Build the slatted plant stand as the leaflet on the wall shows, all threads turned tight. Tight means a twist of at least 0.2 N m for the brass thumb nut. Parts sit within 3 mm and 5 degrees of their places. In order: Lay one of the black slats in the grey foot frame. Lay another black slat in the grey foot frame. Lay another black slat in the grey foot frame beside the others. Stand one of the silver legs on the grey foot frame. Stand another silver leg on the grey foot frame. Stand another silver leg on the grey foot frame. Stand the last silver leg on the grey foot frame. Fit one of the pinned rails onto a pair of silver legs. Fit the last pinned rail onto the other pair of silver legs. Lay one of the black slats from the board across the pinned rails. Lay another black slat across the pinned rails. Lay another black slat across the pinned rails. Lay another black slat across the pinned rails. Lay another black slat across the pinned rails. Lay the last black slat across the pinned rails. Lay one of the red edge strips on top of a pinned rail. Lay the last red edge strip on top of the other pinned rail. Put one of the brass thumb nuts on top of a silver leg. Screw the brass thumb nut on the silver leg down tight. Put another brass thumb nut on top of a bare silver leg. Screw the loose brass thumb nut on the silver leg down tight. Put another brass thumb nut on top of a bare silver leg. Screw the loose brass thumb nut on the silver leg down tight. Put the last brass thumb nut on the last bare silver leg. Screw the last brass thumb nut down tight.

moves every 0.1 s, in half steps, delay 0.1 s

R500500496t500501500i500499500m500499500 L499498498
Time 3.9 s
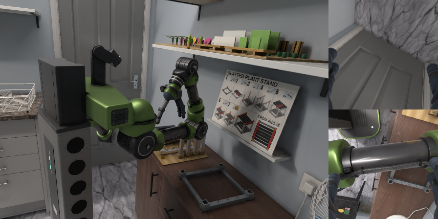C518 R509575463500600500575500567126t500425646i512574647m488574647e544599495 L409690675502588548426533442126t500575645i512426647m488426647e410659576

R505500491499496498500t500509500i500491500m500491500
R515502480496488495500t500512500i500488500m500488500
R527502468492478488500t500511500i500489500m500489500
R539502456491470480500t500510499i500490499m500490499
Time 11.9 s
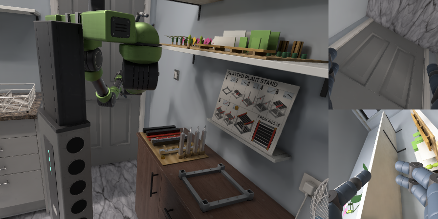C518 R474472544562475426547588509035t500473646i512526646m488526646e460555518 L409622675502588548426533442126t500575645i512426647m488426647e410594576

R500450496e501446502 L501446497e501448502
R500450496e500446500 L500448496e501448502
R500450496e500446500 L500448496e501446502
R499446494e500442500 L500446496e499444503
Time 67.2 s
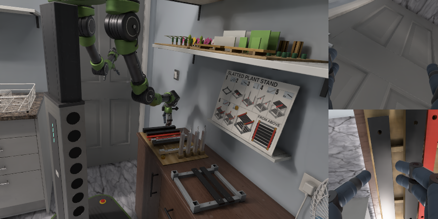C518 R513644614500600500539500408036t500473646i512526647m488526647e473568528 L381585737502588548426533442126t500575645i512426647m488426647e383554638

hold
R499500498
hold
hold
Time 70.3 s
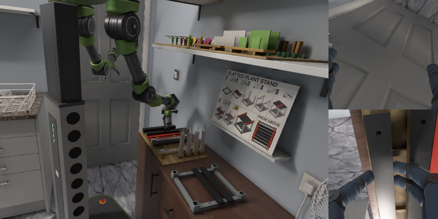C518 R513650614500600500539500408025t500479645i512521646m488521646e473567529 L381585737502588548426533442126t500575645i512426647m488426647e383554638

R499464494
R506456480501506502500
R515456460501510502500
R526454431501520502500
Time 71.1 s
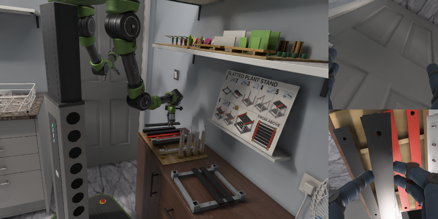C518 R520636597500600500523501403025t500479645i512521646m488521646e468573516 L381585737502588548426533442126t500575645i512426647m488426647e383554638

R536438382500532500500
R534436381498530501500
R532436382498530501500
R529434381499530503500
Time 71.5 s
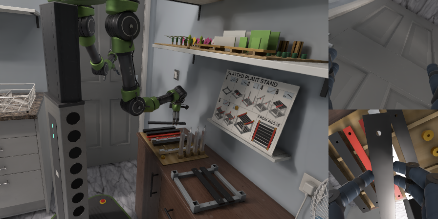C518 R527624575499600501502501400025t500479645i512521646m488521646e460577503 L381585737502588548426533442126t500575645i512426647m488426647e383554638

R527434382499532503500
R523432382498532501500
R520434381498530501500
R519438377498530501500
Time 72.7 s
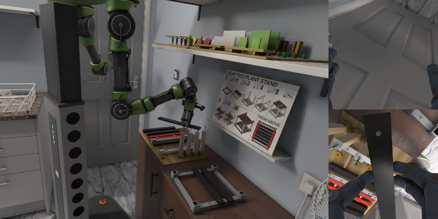C518 R538604514498600502450501413025t500479645i512521646m488521646e450578493 L381585737502588548426533442126t500575645i512426647m488426647e383554638

R530552374498532501500
R529560377498532501500
R528566379500532500500
R527570380500532500500
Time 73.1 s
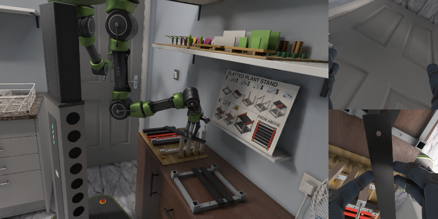C518 R543612493498600503434500425025t500479645i512521646m488521646e450578493 L381585737502588548426533442126t500575645i512426647m488426647e383554638

R526572383500532500500
R526574383498530501500
R524574384498530501500
R522576384498532501500
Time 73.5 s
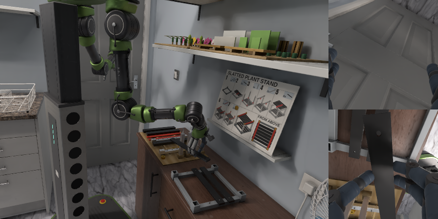C518 R547626471498600503420500440025t500479645i512521646m488521646e455578491 L381585737502588548426533442126t500575645i512426647m488426647e383554638

R520576385499532498500
R520576385499532498500
R519576388499530498500
R518568400498528501500
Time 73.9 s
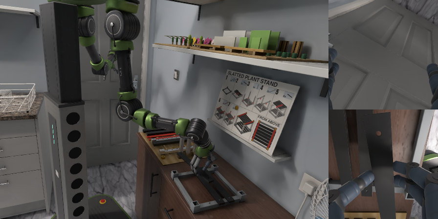C518 R550637454498600504411500454025t500479645i512521646m488521646e460577487 L381585737502588548426533442126t500575645i512426647m488426647e383554638

R515560416498524501500
R509544448
R504528474499508498500
R500514491
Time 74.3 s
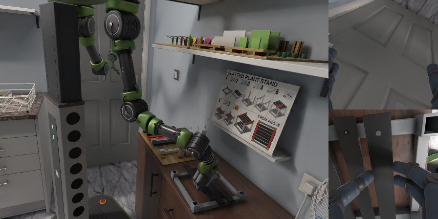C518 R553648441498600504406500466025t500479645i512521646m488521646e467576481 L381585737502588548426533442126t500575645i512426647m488426647e383554638

hold
hold
hold
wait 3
R498500501
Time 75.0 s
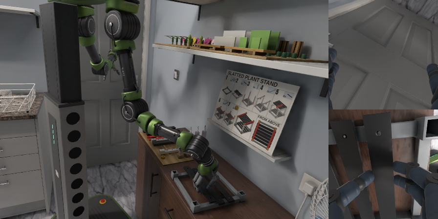C518 R553648440499600504406500467025t500479645i512521646m488521646e467576480 L381585737502588548426533442126t500575645i512426647m488426647e383554638

hold
hold
hold
R499512498499500503500
R499522498
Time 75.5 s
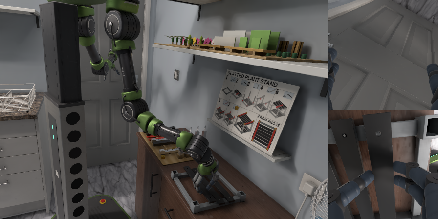C518 R553649441499600504406500467025t500479645i512521646m488521646e467576481 L381585737502588548426533442126t500575645i512426647m488426647e383554638

R499528498499500503500
R499526498
hold
R499508498t500512496m500488496
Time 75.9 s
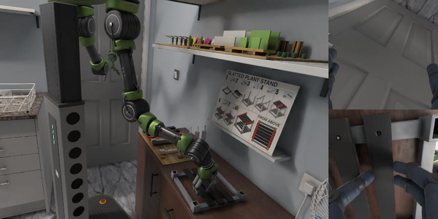C518 R553653441498600503406499467025t500479645i512521646m488521646e468575480 L381585737502588548426533442126t500575645i512426647m488426647e383554638

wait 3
Rt500506498i500495498m500494498
Rt500501500i500499500m500499500
Rt500498500i500502500m500502500
Rt500497500i500503500m500503500
hold
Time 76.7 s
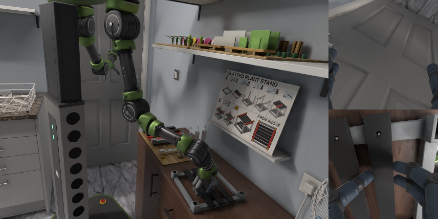C518 R553654441498600503406499467028t500477645i512522646m488522647e469575480 L381585737502588548426533442126t500575645i512426647m488426647e383554638

hold
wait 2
R500486500t500498500
R499472503
R498462519497490499500t500499501
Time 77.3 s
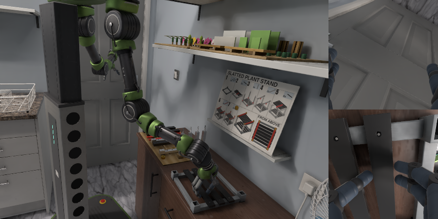C518 R553653441498600503406499467032t500475645i512524646m488524647e468575480 L381585737502588548426533442126t500575645i512426647m488426647e383554638

R495458537492480497500
R492452559489468494500
R489448573488462492500
R488446580487458491500
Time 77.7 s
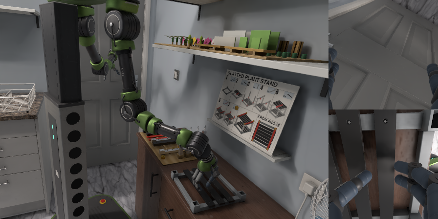C518 R552645447500600498411499455033t500474646i512524646m488524647e462577485 L381585737502588548426533442126t500575645i512426647m488426647e383554638

R487444583486456489500
R486444581488456488500
R485444582490454487500
R484446580490454487500
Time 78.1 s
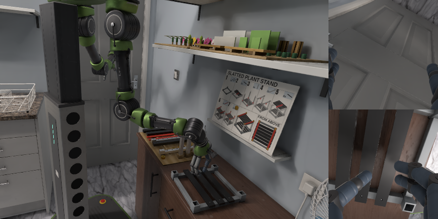C518 R551637460507599491423499436033t500475646i512524646m488524647e455578490 L381585737502588548426533442126t500575645i512426647m488426647e383554638

R482446581490456487500
R480444582492456486500
R479442584493456485500
R478442587493454485500
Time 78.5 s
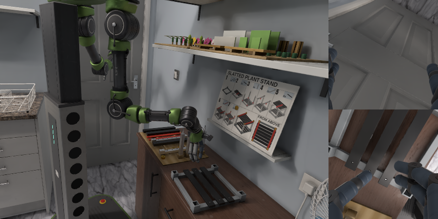C518 R548627474517598487443500418033t500475646i512524646m488524647e447578494 L381585737502588548426533442126t500575645i512426647m488426647e383554638

R475440590494454487500
R472440594496454486500i500500501
R471438597496456486500
R470440597498456486500
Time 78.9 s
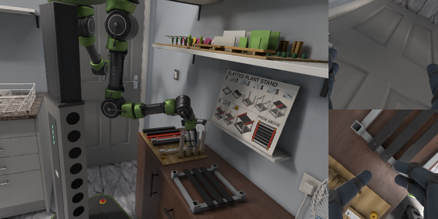C518 R544616492530595490470500405033t500475646i512524646m488524647e437578495 L381585737502588548426533442126t500575645i512426647m488426647e383554638

R469444596498454486500
R469450587500454487500
R470456575502454486500
R474464563502454486500
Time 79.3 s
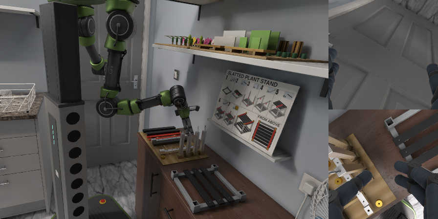C518 R539607507539592497493499400033t500475646i512524647m488524647e433577494 L381585737502588548426533442126t500575645i512426647m488426647e383554638

R476474553504454485500
R478492543504456485500
R480510533505458487500
R484536523506464489500
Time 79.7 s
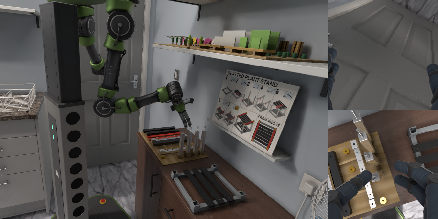C518 R535602518546588509520500402033t500475646i512524647m488524647e430576493 L381585737502588548426533442126t500575645i512426647m488426647e383554638

R489556514505474491500
R494564505504484494500
R496556500
R499536498
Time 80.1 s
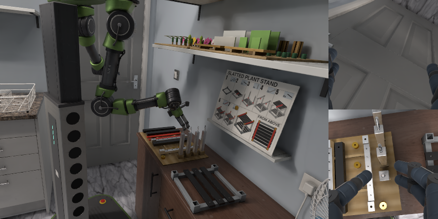C518 R533610522549585520537500407033t500475646i512524647m488524647e427576493 L381585737502588548426533442126t500575645i512426647m488426647e383554638

hold
hold
hold
hold
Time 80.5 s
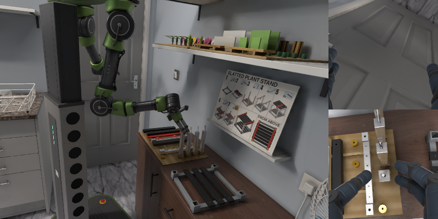C518 R533614522549585520538500407033t500475646i512524647m488524647e426576493 L381585737502588548426533442126t500575645i512426647m488426647e383554638

hold
hold
R500498496
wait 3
R500518496
R500536496
R498548496
R498546496500498500500
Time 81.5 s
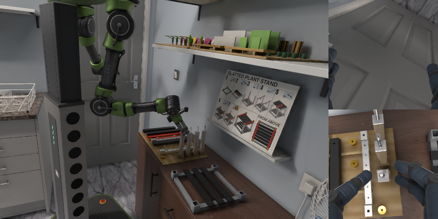C518 R533618521549585521538500407033t500475646i512524647m488524647e426576493 L381585737502588548426533442126t500575645i512426647m488426647e383554638

R498532496
hold
hold
hold
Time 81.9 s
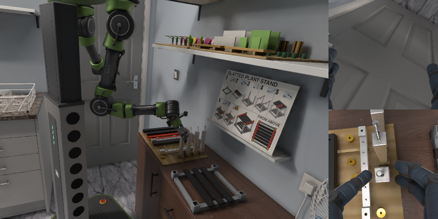C518 R533623521549585521539500408033t500475646i512524647m488524647e426576493 L381585737502588548426533442126t500575645i512426647m488426647e383554638

Rt500505500i500495500m500496500
Ri500494500m500490500
Rt500506500i500494500m500495500
Rt500506500i500494500m500495500
Rt500506500i500495500m500496500
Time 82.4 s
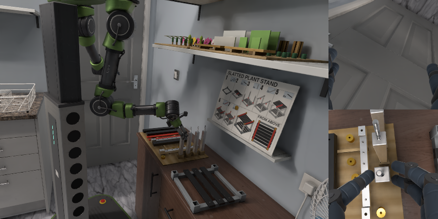C518 R533623521549585521539500408022t500479646i512519647m488518647e426576493 L381585737502588548426533442126t500575645i512426647m488426647e383554638

Rt500504499i500496499m500496499
Rt500508496i500493497m500492497
Rt500513494i500489496m500489496
Rt500512495i500491497m500490497
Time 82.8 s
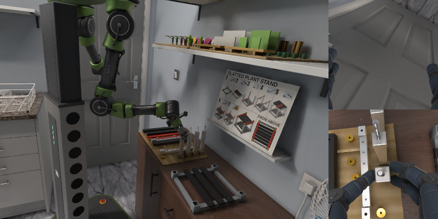C518 R533623521549585521539500408016t500483646i512516647m488516647e426576493 L381585737502588548426533442126t500575645i512426647m488426647e383554638

Rt500513495i500490496m500489496
hold
Ri500489496
Rm500489496
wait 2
R501480497
R501460497
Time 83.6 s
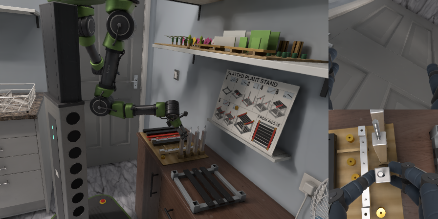C518 R533623521549585521539500408015t500483645i512515646m488515646e426576493 L381585737502588548426533442126t500575645i512426647m488426647e383554638

R505450491
R514452483
R538462454
R567472425500502500500
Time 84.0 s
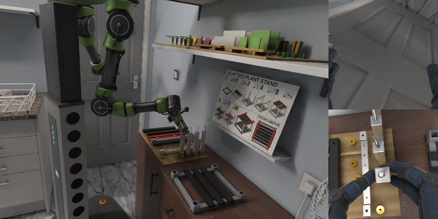C518 R535614519549585521539500408015t500483645i512515646m488515646e429576494 L381585737502588548426533442126t500575645i512426647m488426647e383554638

R586482404
R593486396
R595488395
R592488394498502501500
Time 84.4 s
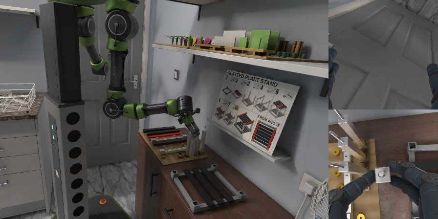C518 R550612502549585521538501408015t500483645i512515646m488515646e447578494 L381585737502588548426533442126t500575645i512426647m488426647e383554638

R590490393
R588492394497504499500
R587494392
R587494392497504499500
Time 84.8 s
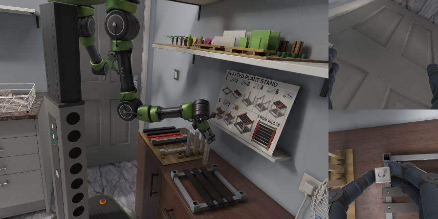C518 R564610487549585520537500407015t500483645i512515646m488515646e461577489 L381585737502588548426533442126t500575645i512426647m488426647e383554638

R585494388
R583496388498504501500
R579498385
R577500386497504499500
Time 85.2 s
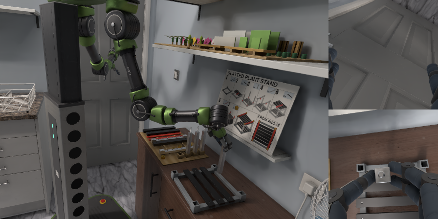C518 R579610468549585518536500407015t500483645i512515646m488515646e478572479 L381585737502588548426533442126t500575645i512426647m488426647e383554638

R575500385
R570502389
R559504403
R545506425
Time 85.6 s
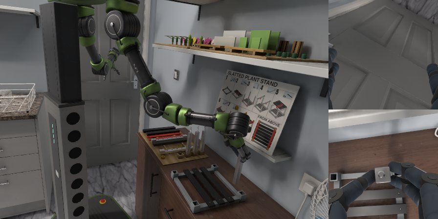C518 R592611448550585517534499406015t500483645i512515646m488515646e494562467 L381585737502588548426533442126t500575645i512426647m488426647e383554638

R526508455
R510510478
hold
hold
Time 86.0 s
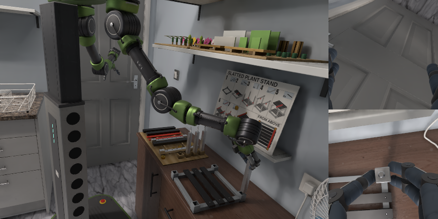C518 R597613440550585517534499406015t500483645i512515646m488515646e502554460 L381585737502588548426533442126t500575645i512426647m488426647e383554638

hold
hold
hold
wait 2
R496498502
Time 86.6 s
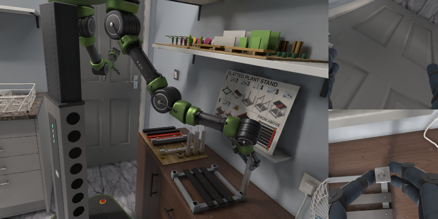C518 R597613440550585517534498406015t500483645i512515646m488515646e502554460 L381585737502588548426533442126t500575645i512426647m488426647e383554638

R495498502
hold
Ri500490496m500488495
hold
hold
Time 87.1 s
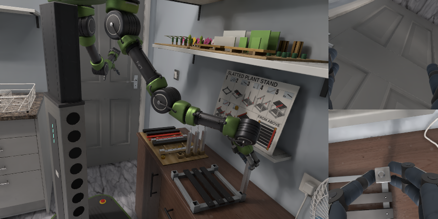C518 R597613441550585517534498406015t500483645i512515646m488515646e502554460 L381585737502588548426533442126t500575645i512426647m488426647e383554638

R499506503500504500500
R498514505498504501500
R498520505498504501500
R497518503
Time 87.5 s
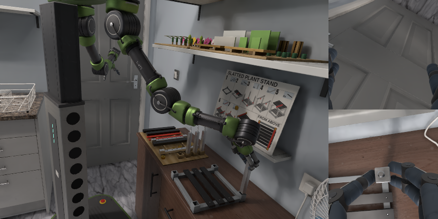C518 R597615441550585515533498405015t500483645i512515646m488515646e501555461 L381585737502588548426533442126t500575645i512426647m488426647e383554638

R498512501
R497504499
hold
hold
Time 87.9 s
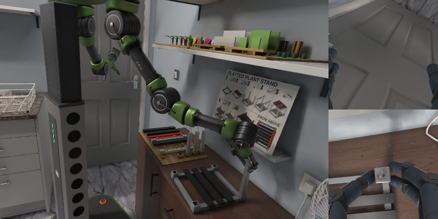C518 R597617442550585515532498405015t500483645i512515646m488515646e501555461 L381585737502588548426533442126t500575645i512426647m488426647e383554638

hold
R497512499
R497528499
R497538499
R497538499
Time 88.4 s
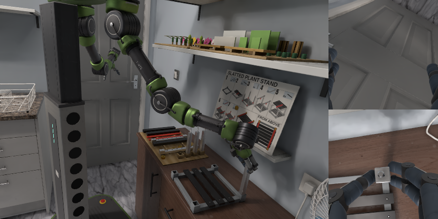C518 R597619442550585515532498405015t500483645i512515646m488515646e502555461 L381585737502588548426533442126t500575645i512426647m488426647e383554638

R497526499
Rt500509497i500492498m500491497
Rt500503499i500497499m500497499
Rt500499500i500501500m500501500
